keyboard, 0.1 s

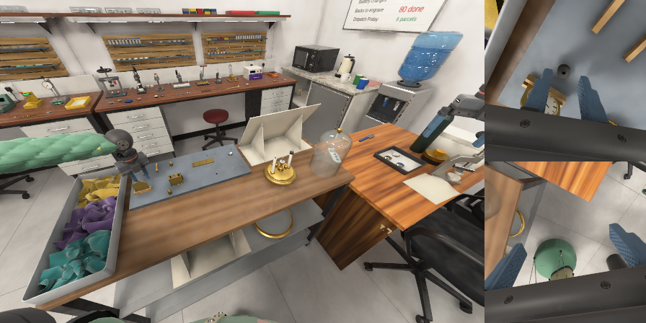R 659 279 430, 0 100 1, 89 0 -47, 110. L -458 547 501, 0 100 0, 68 0 73, 35. Base. Head 4 41. Camera 601, 0 66 75, 100 0 0

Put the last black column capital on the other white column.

L> f7 s1
